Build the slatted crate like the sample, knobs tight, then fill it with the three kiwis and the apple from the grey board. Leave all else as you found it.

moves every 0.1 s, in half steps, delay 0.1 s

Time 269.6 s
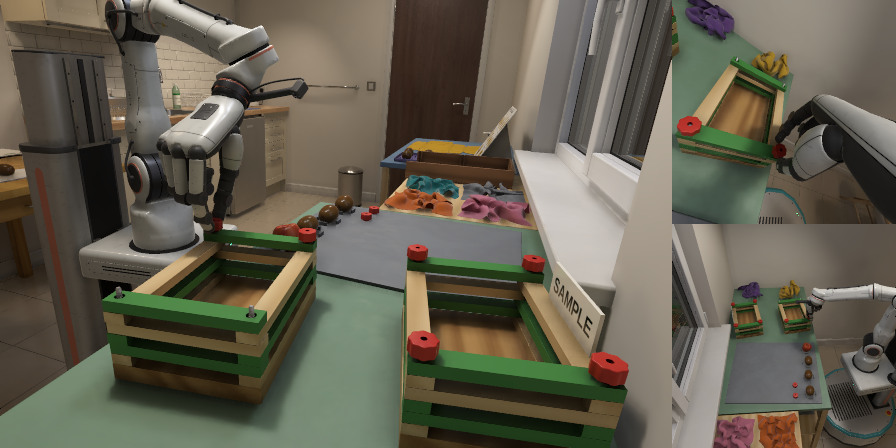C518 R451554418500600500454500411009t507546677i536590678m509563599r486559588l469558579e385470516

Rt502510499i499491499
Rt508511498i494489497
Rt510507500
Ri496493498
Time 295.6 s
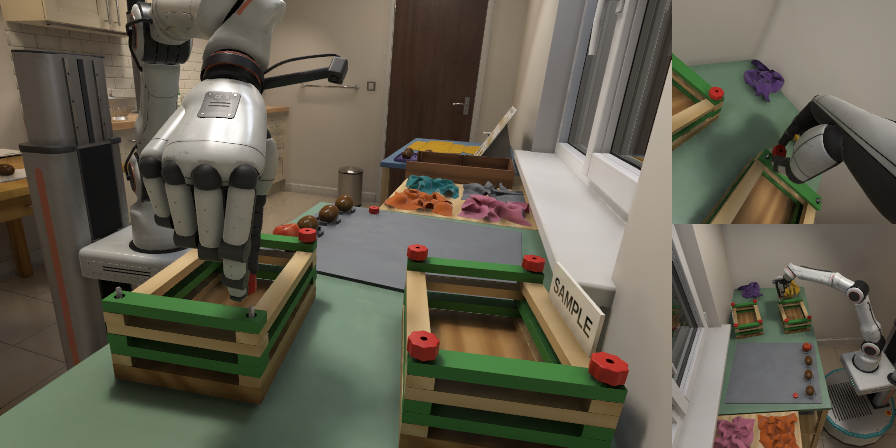C518 R477548352500600500498500400010t522544676i522587677m509564589r485561580l469560572e416481473

R505504506
R505504506
R507506508502500499500
R505506509
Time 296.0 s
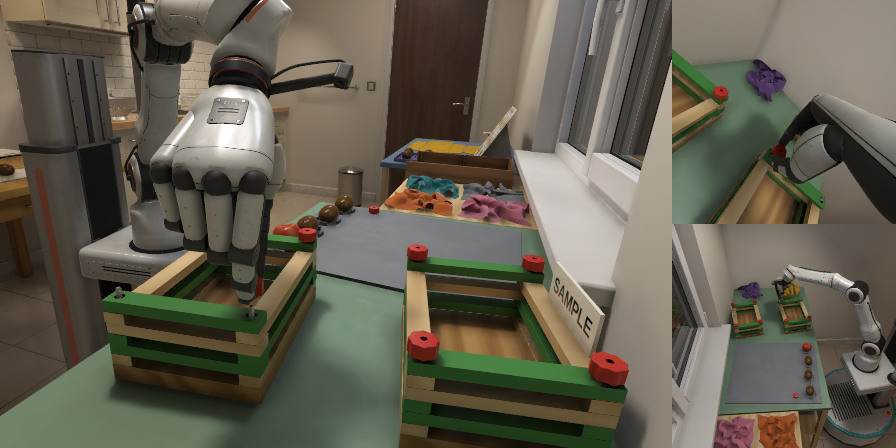C518 R479549353500600500498500400010t522544676i522587677m509564589r485561580l469560572e417481473

R502506506
R500504503
R497504500
R496504498
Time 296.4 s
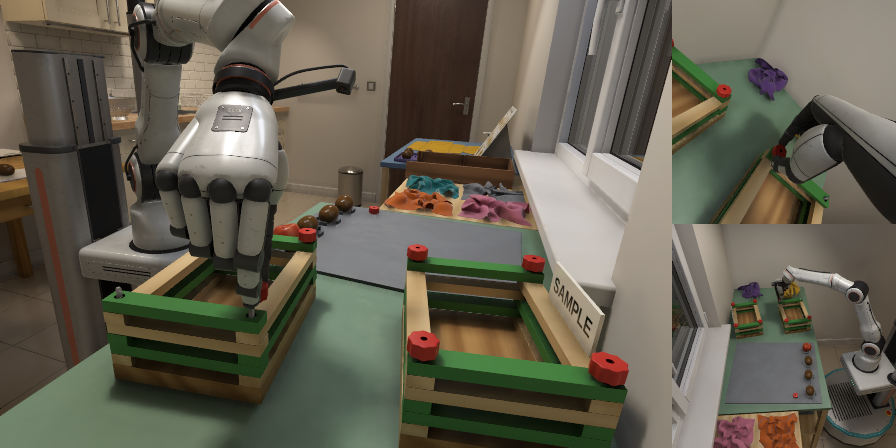C518 R479551354500600500497500400010t522544676i522587677m509564589r485561580l469560572e417481473

R496504498
R497502500t502512497i501491498r500501499
R497502500
R498504501
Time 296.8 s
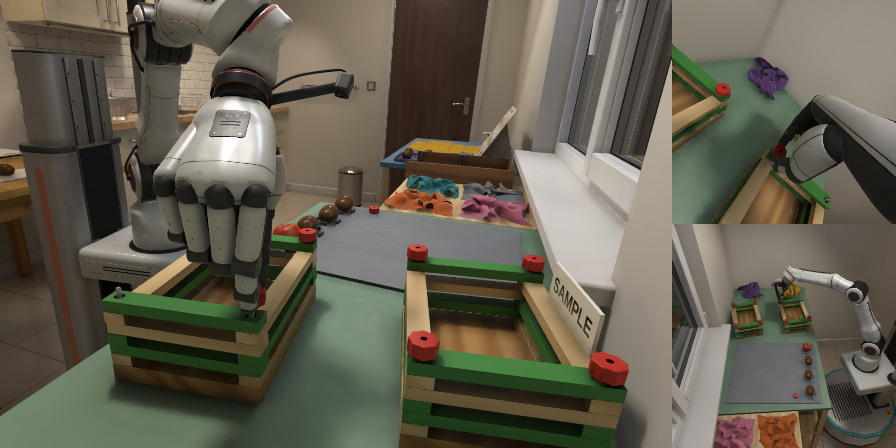C518 R479552353500600500498500400010t522544676i522587678m509564589r486561580l469560572e417481473

R498506501
R500506503
R500504503t501510497i502489496
R500504503
